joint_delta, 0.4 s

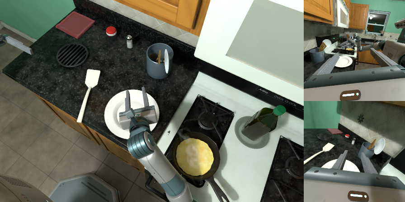R joints 51 39 -28 135 -130 74 21, 625 -116 220, 74 58 -34, 65 -75 14, 55. L joints 39 44 19 112 -47 90 -8, 452 300 337, 6 -100 -7, -97 -8 25, 128. Torso joints 666. Camera 296 -373 930, 41 23 -88, 51 -86 2

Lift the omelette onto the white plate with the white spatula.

R521423439499412588571500 L500500500499499500500500
